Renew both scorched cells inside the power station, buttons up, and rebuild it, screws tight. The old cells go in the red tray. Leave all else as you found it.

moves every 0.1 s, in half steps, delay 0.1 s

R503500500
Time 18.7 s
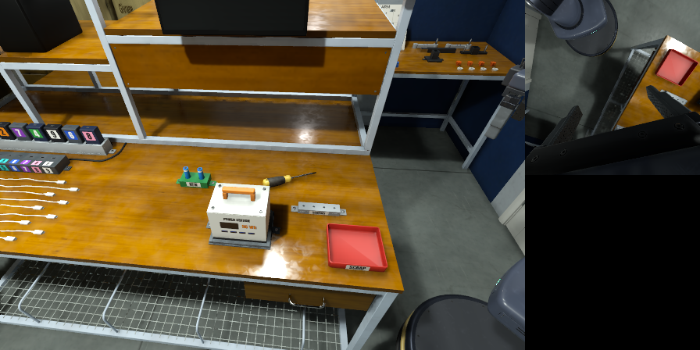C543 R634592388499600501417500444110e701563344

R503496500
R501486501e500488500
R500474500e500472500
R500462500e500460500
R503454500e499458501
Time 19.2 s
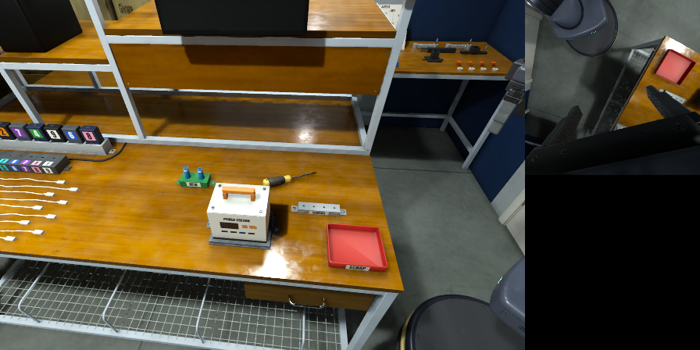C543 R634587388499600501417500444110e701558344

R503446500e497458503
R501448501e499458501
R501454501e500458500
R503460500e500458500
R503458500e500458500
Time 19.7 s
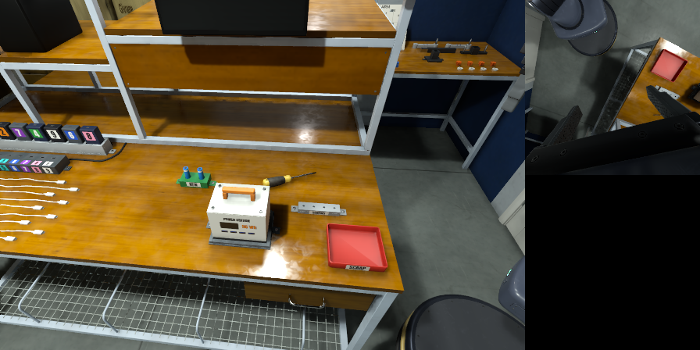C543 R634575388499600501417500444110e700548345

R501458501e500458500
R501458501e500458500
R500456500e500458500
R501456499e500458500
R503456500e501458499
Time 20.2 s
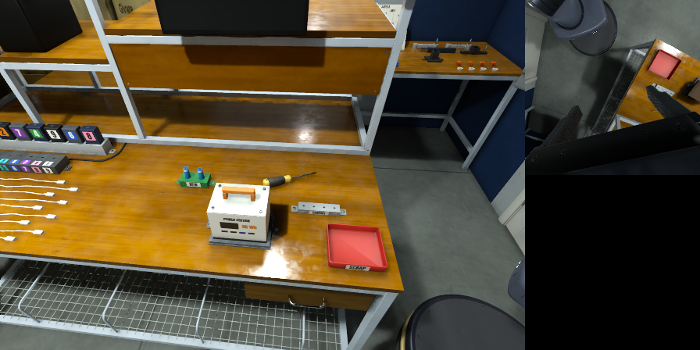C543 R633562388499600501417500444110e700534345

R503458500e500456500
R501460501e500458500
R501466501e501458499
R501476501e504466498
R503488500e503482497
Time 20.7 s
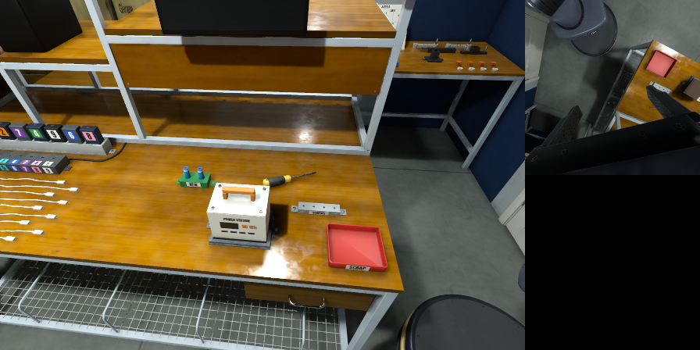C543 R634552388499600501417500444110e701523344

hold
hold
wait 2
B499501499
B497505495
B494512490
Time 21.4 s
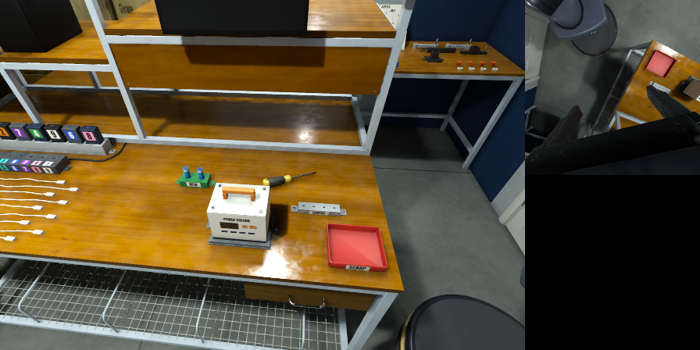C543 R634552388499600501417500444110e701523344

B490520484
B486527478
B483533473
B480538469
B477544464
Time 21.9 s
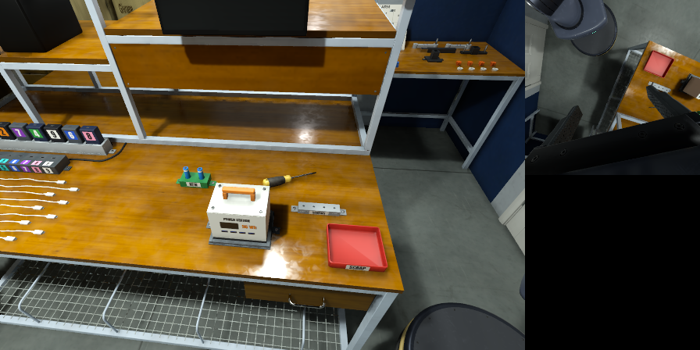C543 R632552382499600501414500450110e696523334

B475549459
B474553456
B472557454
B470561451
B470561450
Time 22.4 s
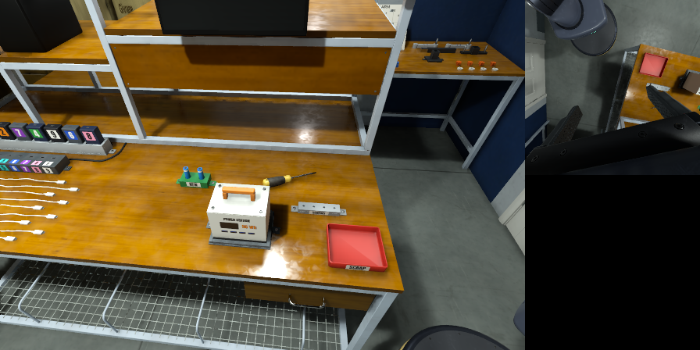C543 R624552366499600501406500465110e677523305

B469564447
B469563448
B469564447
B469563448
B470562450
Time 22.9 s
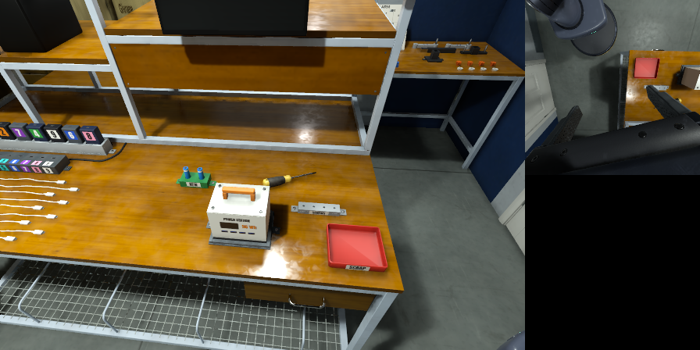C543 R613552351500600501401500485110e652523281

B471559452
B473554455
B474551457
B477546462
B479542466
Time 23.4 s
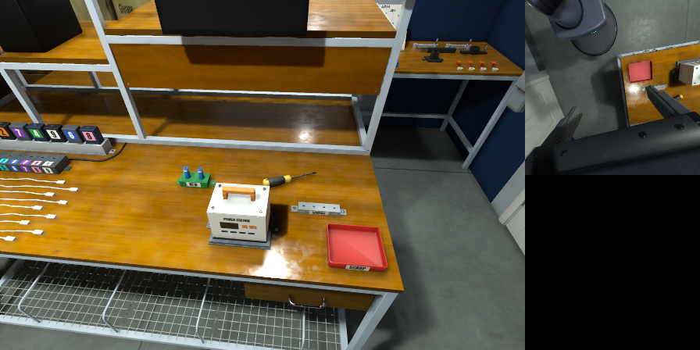C543 R601552340500600501400500500110e632523267

B482536470
B484530475
B488523481
B491516486
B495510491
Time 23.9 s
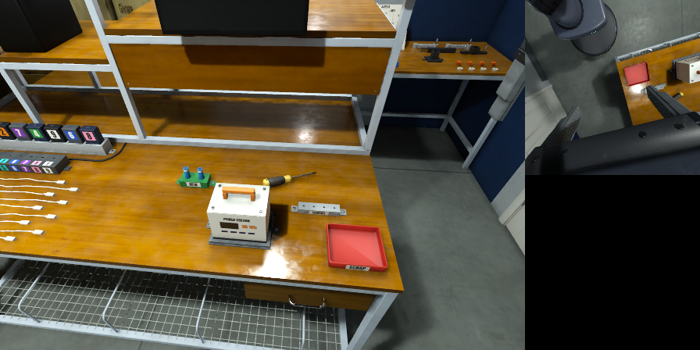C543 R592552334500600501401500511110e614523257

hold
B500505500
B501511501
B501519500
B501525500
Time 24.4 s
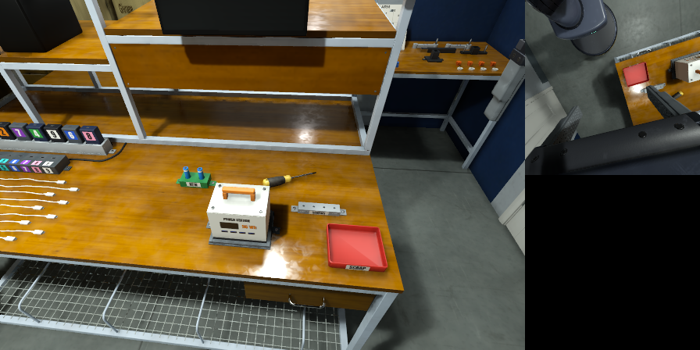C543 R590552334500600501401500513110e611523257

B501532500
B501539500
B501545500
B502549500
B502554500
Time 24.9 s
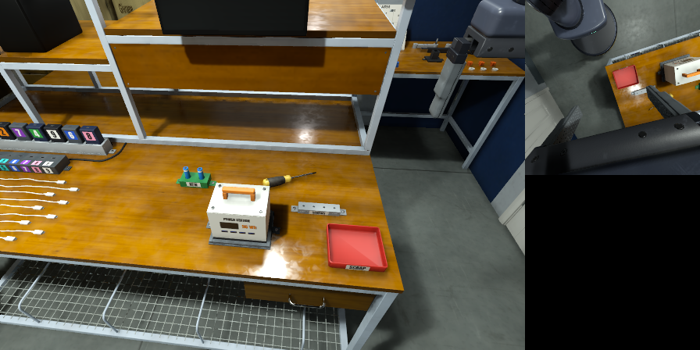C543 R568552338500600501401500513110e587523261

B502558500
B502562500
B502567499
B502570499
B503572500
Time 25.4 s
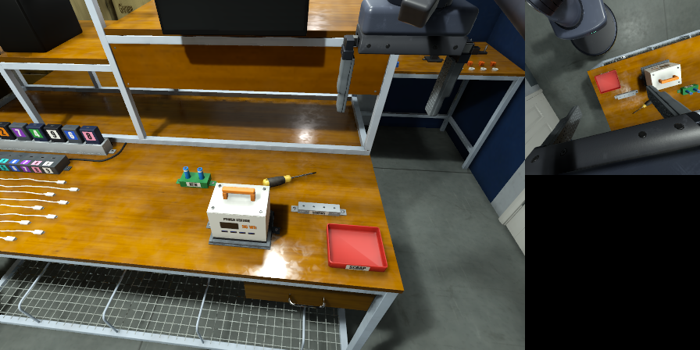C543 R536552343500600501401500513110e553523267

B503573500
B503572500
B502572500
B502570500
B502571500
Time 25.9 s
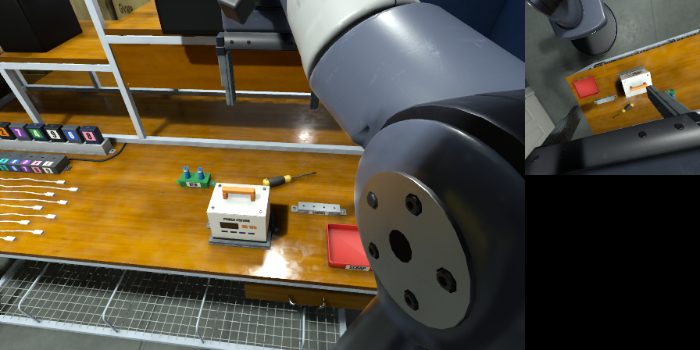C543 R500552349500600501401500513110e522523272

B503567500
B503565500
B502561499
B502555500
B502552500
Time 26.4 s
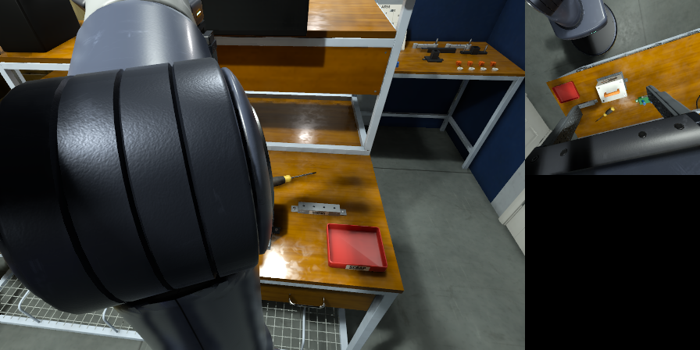C543 R462552355500600501401500513110e481523278

B501546500
B501540500
B501535500
B501528500
B501522500
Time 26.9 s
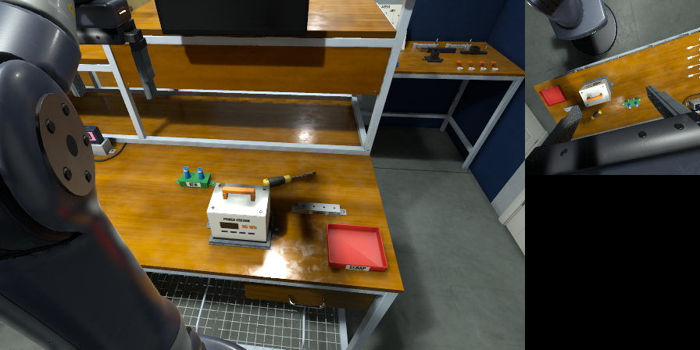C543 R439552359500600501401500513110e460523282

B501514500
B500507500
hold
hold
hold
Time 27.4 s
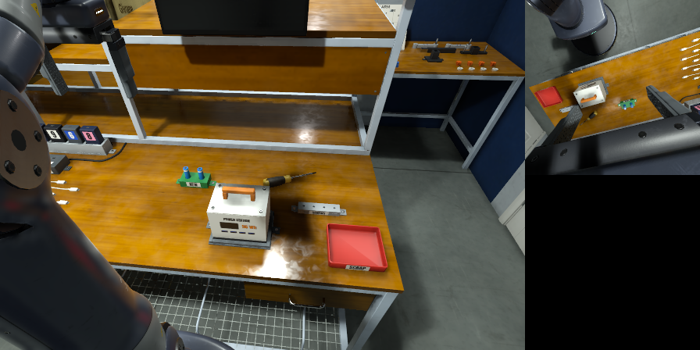C543 R434552359500600501401500513110e456523282

hold
R509518502500520500460
R517540508500544500460
R526566513500572500460
R532586518500594500460
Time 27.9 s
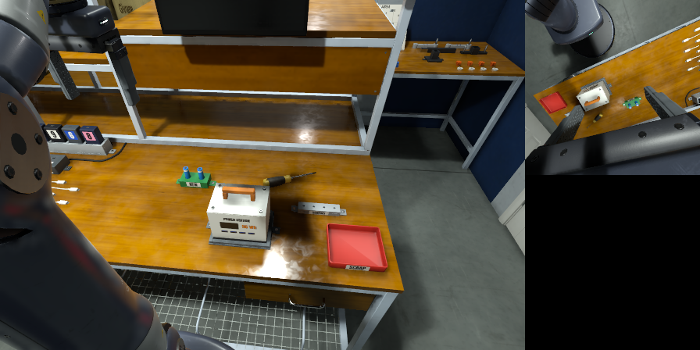C543 R436556360500600501404500528099e456523282

R536598520501606499460
R535596518501606499460
R535596518501608499460
R536598520501610499460
R535598521501608499461
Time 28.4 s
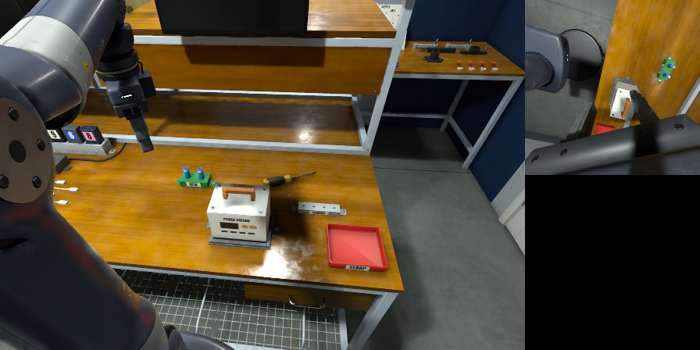C543 R445584366501600500477500597049e457523283

R536600520500610500500
R535596518500608500500
R532598518501608499500
R530600517501608499500
R527594514501604499500
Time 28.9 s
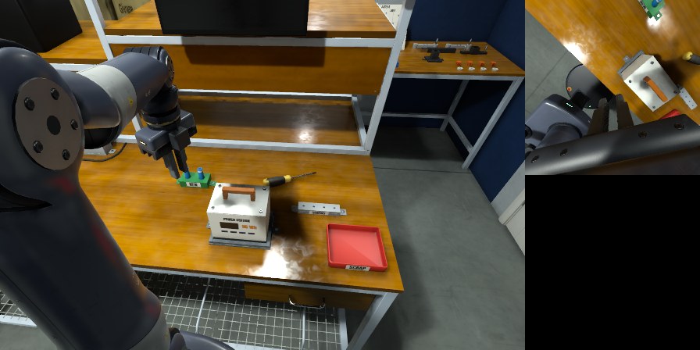C543 R454609371501600499563500578015e457524291

R519574509501582499500
R510552504501556499500
R504526501500530500500
R503506500500510500500
hold
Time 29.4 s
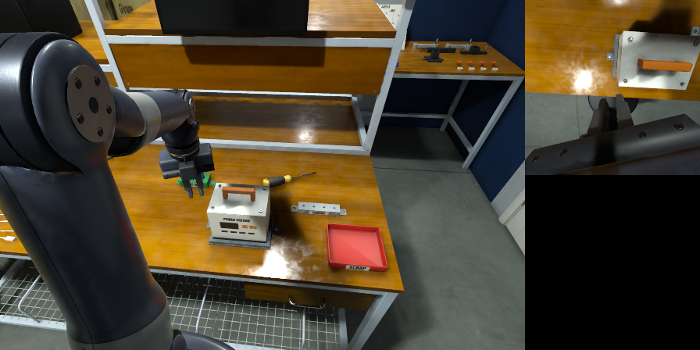C543 R458627374500600499598500522015e458526301

hold
hold
hold
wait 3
R511510502500502500500
R522522509500506500500
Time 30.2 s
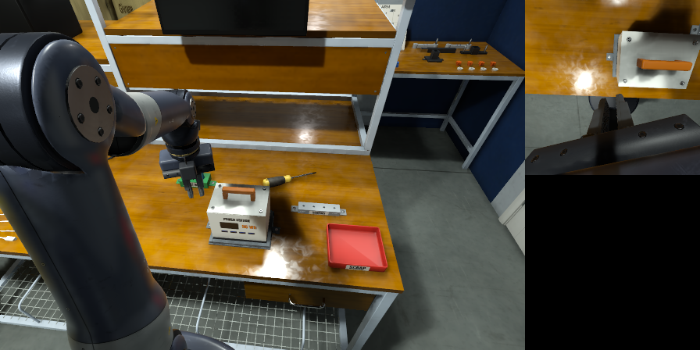C543 R459628374501600499598500521015e458526302

R532536516500510500500
R536546517500512500500
R526548510
R513544504
R503530500
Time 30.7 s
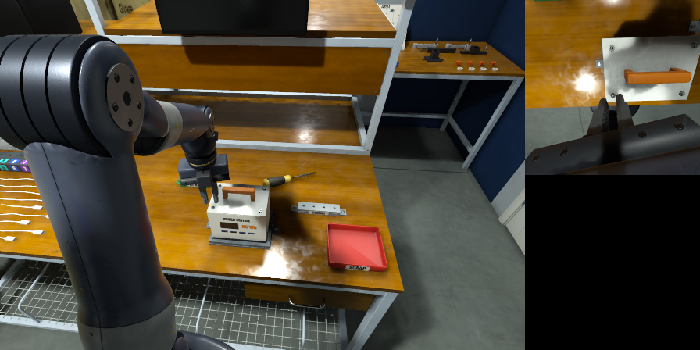C543 R465638378500600499599500515015e460529310

R501518499
hold
hold
hold
R501500499500500500485
hold
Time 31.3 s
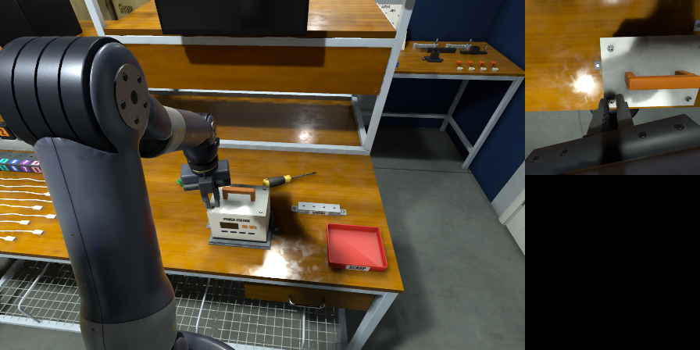C543 R466642378500600499599500515015e460530312

hold
hold
hold
hold
R500498500500474500500
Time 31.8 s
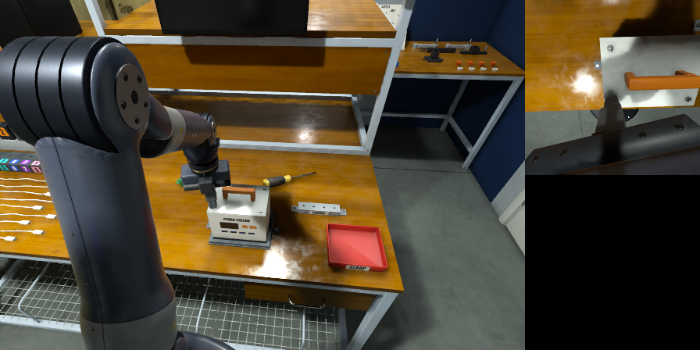C543 R466642378500600499599500515000e460530313

R501496499501426501500
R501498499501392501500
R501498499500384500500
R500498500500378500500
R500498500500378503500
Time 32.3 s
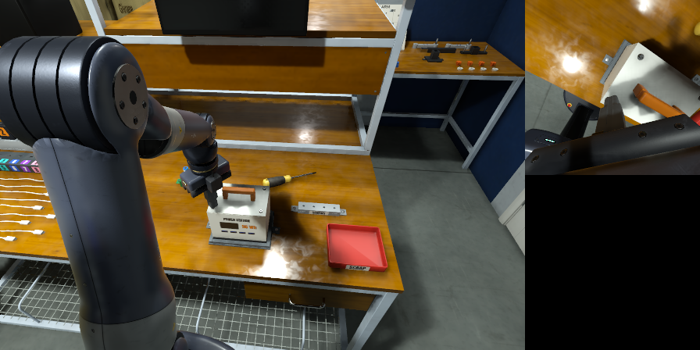C543 R466641378501600500567500574000e460530312

R501500499500378503500
R501500499500380500500
R501498499500382500500
R500498500500380500500
R501498499500382503500
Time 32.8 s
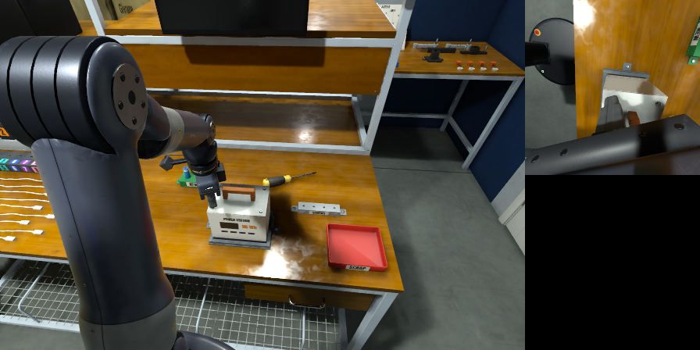C543 R466641378501600501452500588000e460529312

R500500497500380503500
R500500497500380500500
R500498500500378500500
R500498500499380501500
R501500499500382503500
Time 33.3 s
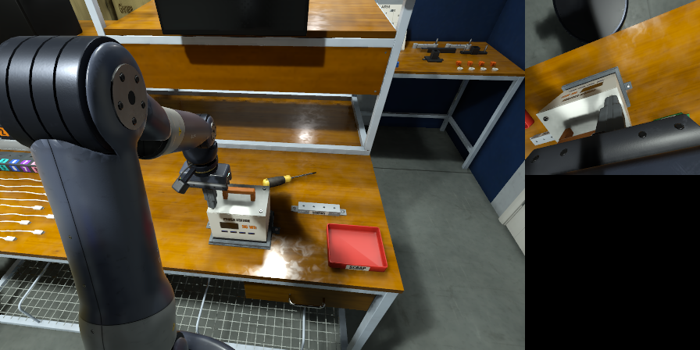C543 R465641378500600501400500494000e460529312

R501500499501382501500
R501498499500380500500
R500498497500382500500
R501500499501380501500
R501500499501380501500
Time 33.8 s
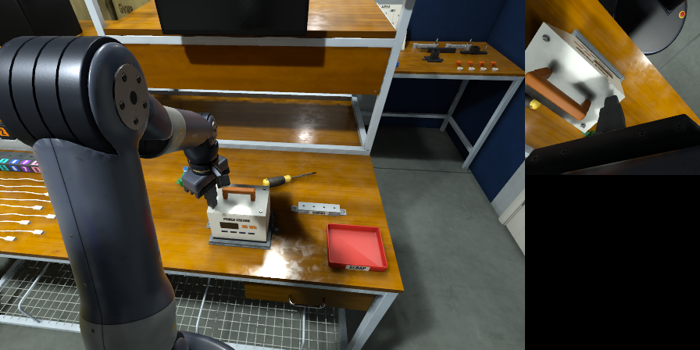C543 R465641378499600500461500408000e461529312

R501498499500378500500
R501498499500378500500
R501498499499380501500
R500500497499382501500
R500500497501378501500
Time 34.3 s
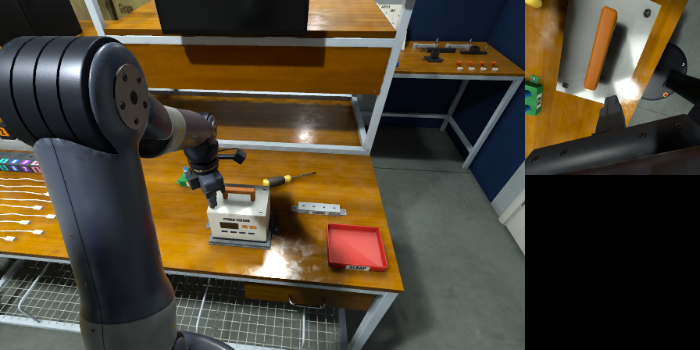C543 R466641378500600499566499425000e460530312

R501500499501406501500
R501498499500454500500
R501498499500488500500
hold
hold
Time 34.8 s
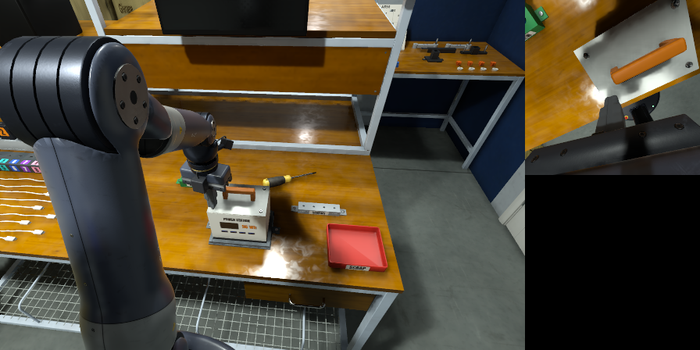C543 R466641378500600499595500470000e460530312

R501500499500500500515
hold
hold
hold
hold
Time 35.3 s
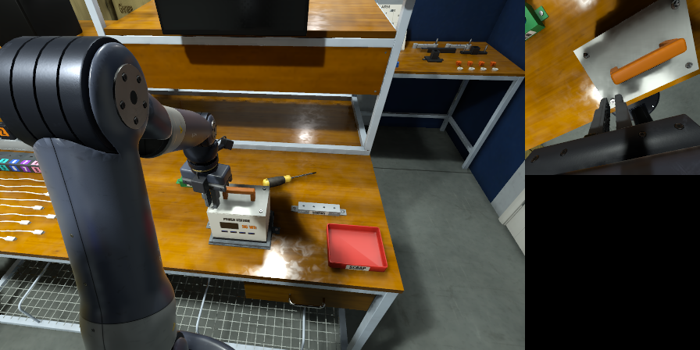C543 R466641378500600499595500470015e460530312

hold
R500500500500526500500
R499500499500570500500
R500500497500600500500
R500498497500612500500
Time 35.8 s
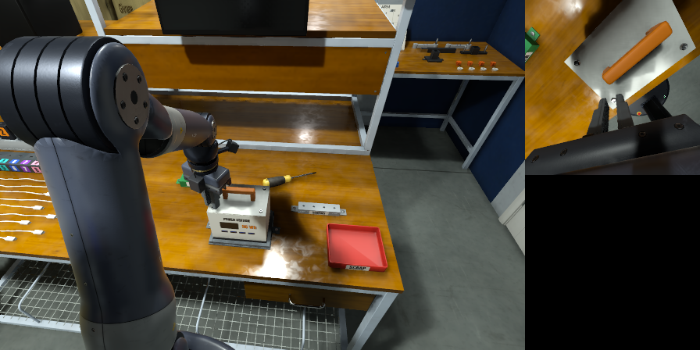C543 R465641378499600499574500432015e460530312

R501500499500612500500
R501500499500612497500
R501500499500614497500
R501500499500612500500
R501500499500612500500
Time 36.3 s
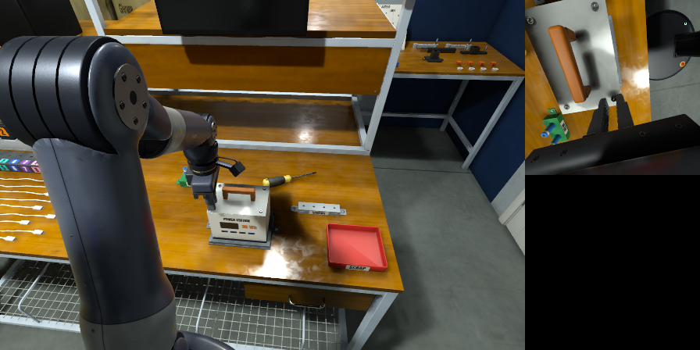C543 R465642378499600500489500401015e460530312

R501500499500612500500
R501500499500612500500
R501500499499612499500
R501500499499612499500
R500500497501610499500
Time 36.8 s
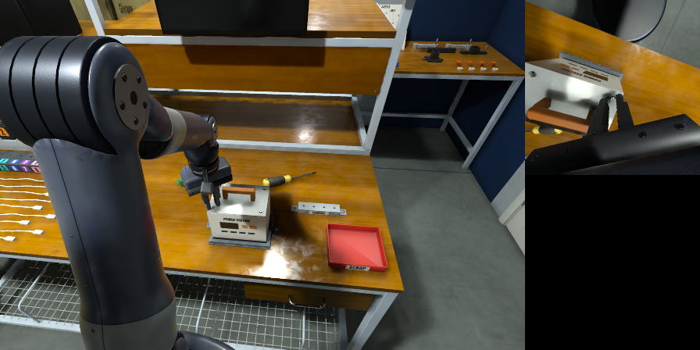C543 R465642378499600500404499470015e460530312

R500500497501610499500
R500498497500610500500
R501500499500612500500
R501500499500610500500
R501500499500610500500
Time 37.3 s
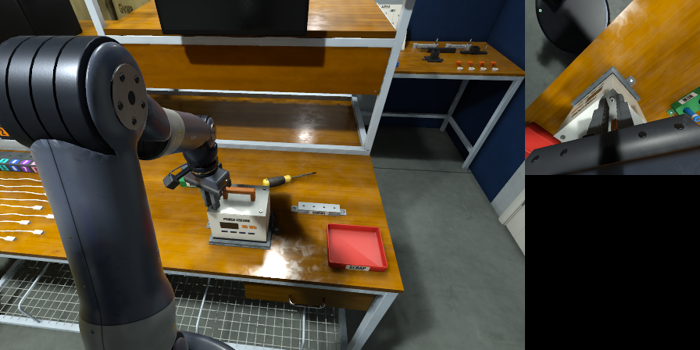C543 R465642377500600501425500567015e460529311

R501500499499614499500
R500500497499612499500
R500500497501610499500
R501500499501612499500
R501500499500612500500
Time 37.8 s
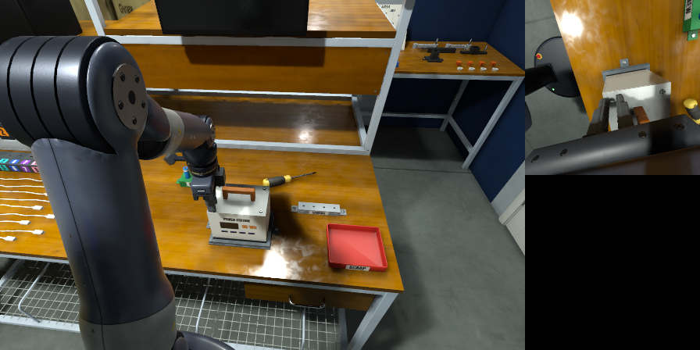C543 R465642377501600500511500599015e460529312

R501500499500610500500
R500500497500612500500
R500500497500610497500
R501500499500608497500
R501502499500582500500
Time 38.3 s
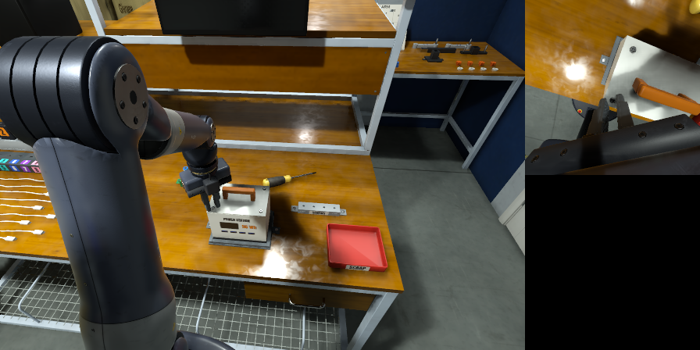C543 R465642377501600499591499541015e460530312

R501508499500538500500
R501510499500512500500
hold
hold
R500502497500498500485
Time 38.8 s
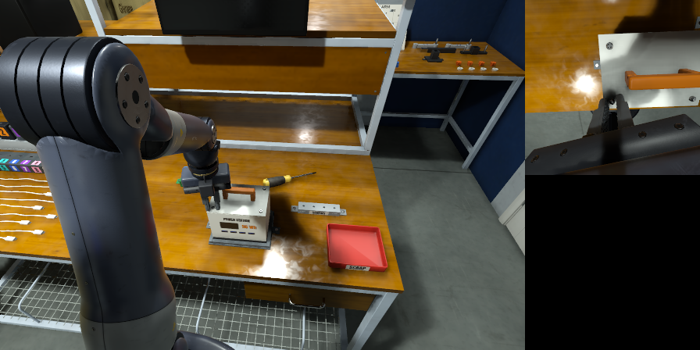C543 R466644377500600499599500514015e460530313

hold
R501502499
hold
R501502499500472500500
R503500500500426500500
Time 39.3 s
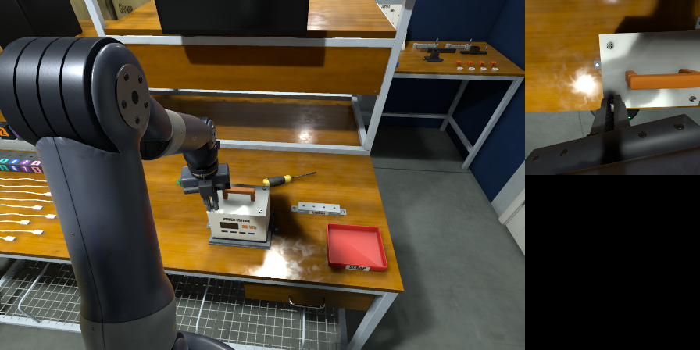C543 R465644377500600499598500521008e460530313

R503498500500390500500
R503498500500378500500
R503498500501380501500
R503498500500380503500
R503498500500380500500
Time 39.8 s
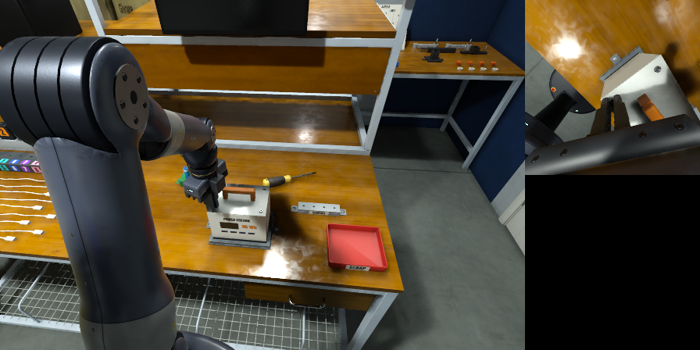C543 R465643377501600500538500592008e460530313

R503498500500382500500
R503498500500380500500
R503498500500382500500
R503498500501382501500
R501498499500378503500
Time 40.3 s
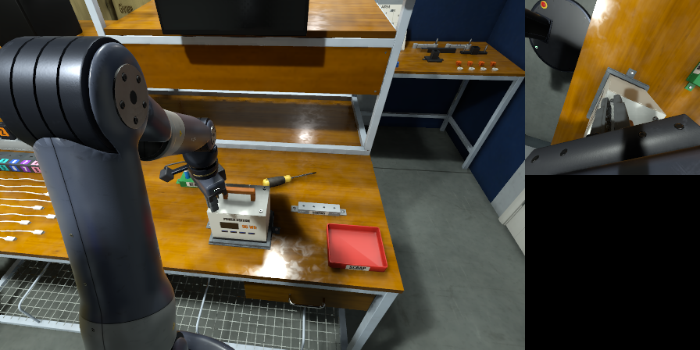C543 R466643377500600501426500567008e460530312

R501498499500380500500
R501498499500378500500
R501498499500382500500
R501498499499380501500
R501498499499382501500
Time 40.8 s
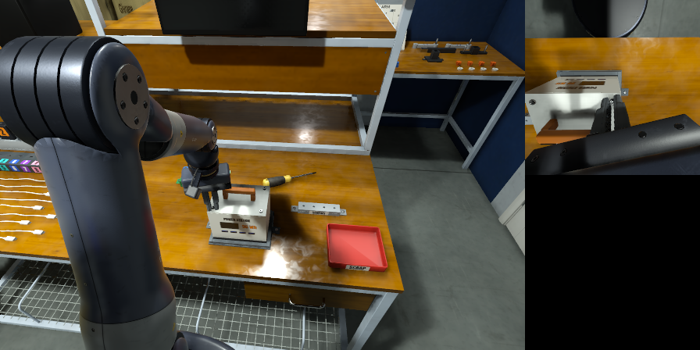C543 R465643377500600501404500472008e460530312

R501498499501380501500
R501498499501378501500
R501498499501380501500
R501498499500382500500
R503498500500380500500
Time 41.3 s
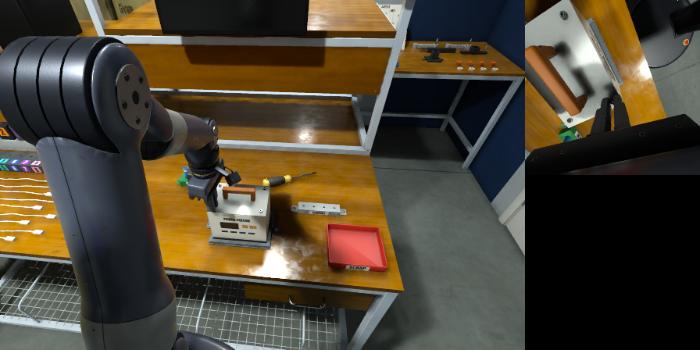C543 R465643377499600500494500400008e461530313

R503498500501382501500
R503498500501378501500
R501498499500380500500
R501498499500380500500
R501498499501408501500
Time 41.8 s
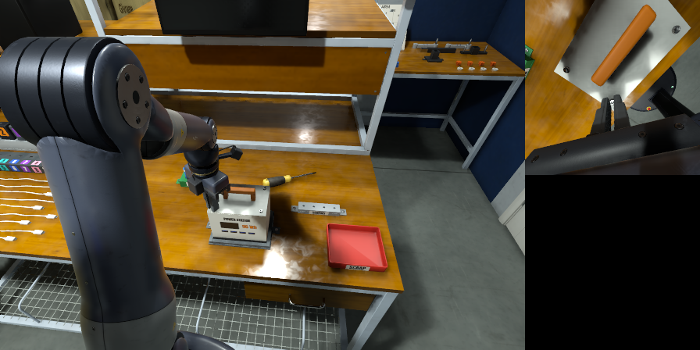C543 R465643377500600499587499451008e460530313

R501498499501454501500
hold
hold
R501498499500550500510
R501498499499600499507
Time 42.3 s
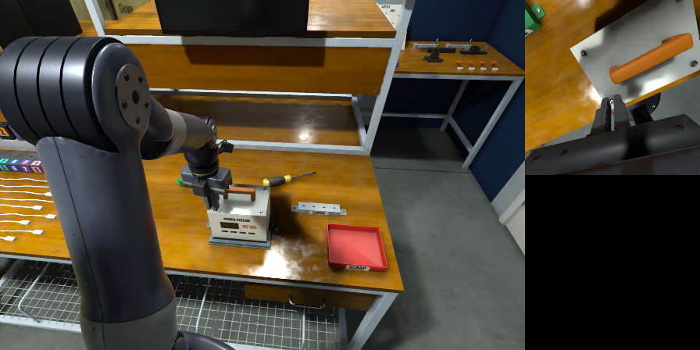C543 R466643377500600499590500456010e461530313

R501498499499618499500
R500500500501620499500
R500500500501620499500
R500498497500620500500
R501498499500618500500
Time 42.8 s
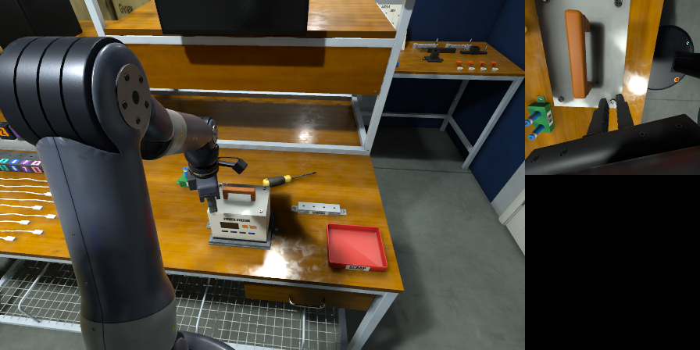C543 R465643377499600500501500400015e461530312

R501500499499620499500
R501500499499620499500
R501500499500620500500
R501498499501622499500
R501498499500618497500
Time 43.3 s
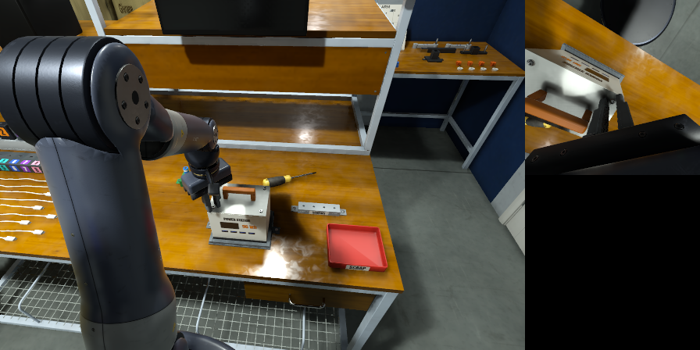C543 R466643377499600501415500447015e461530312

R500500500500618500500
R500500500500620500500
R501500499500620500500
R501498499500620500500
R501498499500620500500
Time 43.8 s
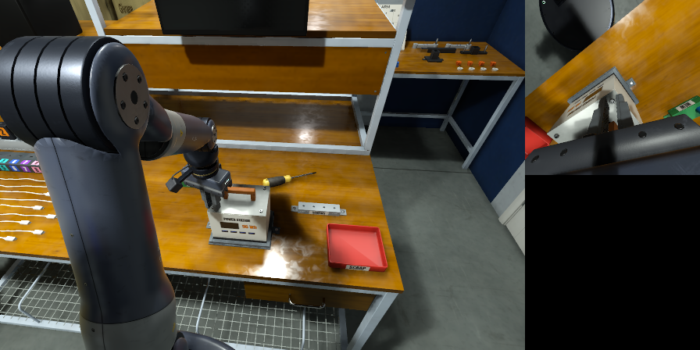C543 R466643377500600501415500553015e460530312

R501498499501618499500
R501500499500620497500
R500500497499620499500
R501500499500620500500
R501498499501622499500
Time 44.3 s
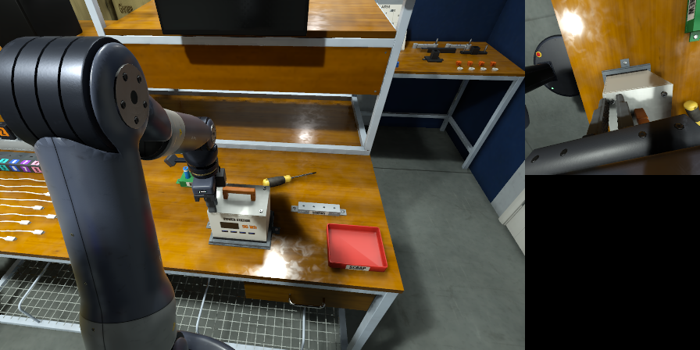C543 R466643377501600500522500598015e460530313

R501498499501618499500
R500498497500620500500
R500500497500620500500
R501500499499614499500
R501500499500572500500
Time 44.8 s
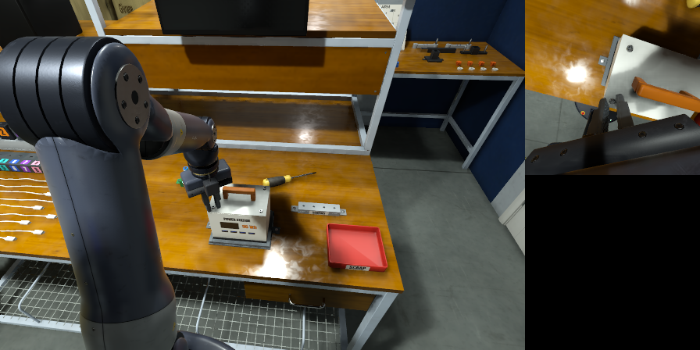C543 R466643377500600499597500526015e460530313

R500498500500526500500
hold
hold
R501500499501500499485
hold
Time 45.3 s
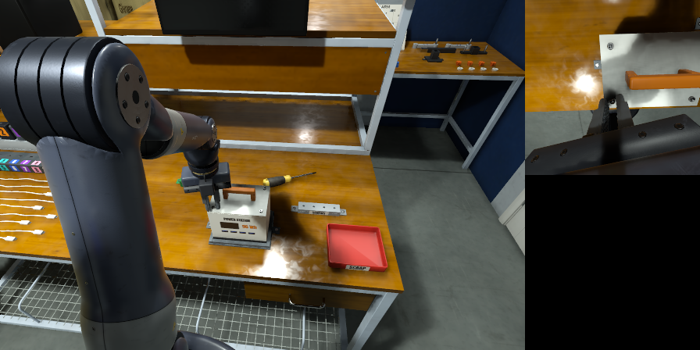C543 R466643377501600499599500514015e460530313

hold
hold
R501498499500492500500
R501498499499450501500
R501498499499406501500
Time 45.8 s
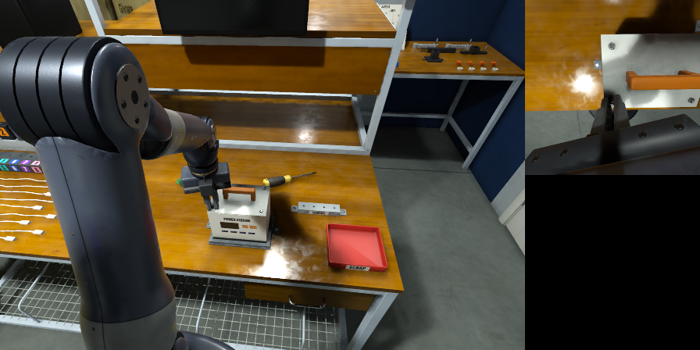C543 R466643377501600499598499521008e460530313

R501498499501384501500
R501498499501378501500
R501498499499380501500
R501498499499380501500
R501498499501378501500
